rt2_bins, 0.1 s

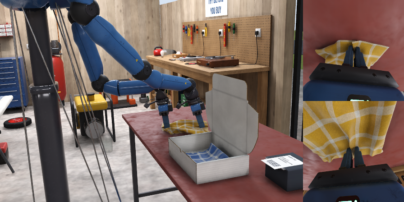R 647 -25 17, 27 -10 -96, 35 94 0, 12. L 475 38 15, 13 -5 -99, 35 94 0, 10. Base. Camera -19 -1519 527, 25 94 -22, 96 -27 -5

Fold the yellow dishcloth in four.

0 128 128 128 128 128 128 239 128 128 128 128 128 128 241 128 128 128
